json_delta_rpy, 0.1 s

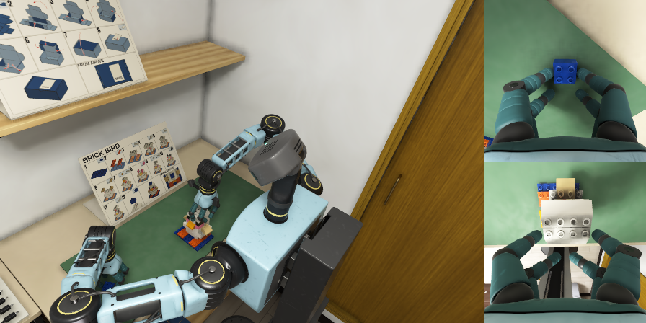R 352 -62 137, 3 -1 -100, 1 -100 1, 71, tips 19 -41 130, 19 46 131, -19 14 126, -19 -15 126. L 432 293 30, 0 0 -100, 82 57 0, 33, tips 18 24 132, 19 -24 131, -19 -25 131, -19 25 131. Base. Camera -180 582 1027, 43 -68 -59, -78 -61 14

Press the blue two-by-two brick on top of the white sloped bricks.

{"right": {"position": {"x": -0.8, "y": -0.6, "z": 8.7}, "grip": 0.72, "thumb": {"thumb_x": 0.0, "thumb_y": 3.5, "thumb_z": 0.2}, "index": {"index_x": 0.0, "index_y": -3.7, "index_z": 0.0}, "middle": {"middle_x": 0.0, "middle_y": 1.7, "middle_z": 0.7}, "ring": {"ring_x": 0.0, "ring_y": -2.7, "ring_z": 0.7}}, "left": {"position": {"x": -0.2, "y": 0.4, "z": -0.4}, "grip": 0.20, "thumb": {"thumb_x": 0.0, "thumb_y": -3.0, "thumb_z": 0.0}, "index": {"index_x": 0.0, "index_y": 2.7, "index_z": 0.0}, "middle": {"middle_x": 0.0, "middle_y": 3.1, "middle_z": 0.0}, "ring": {"ring_x": 0.0, "ring_y": -3.1, "ring_z": 0.0}}}
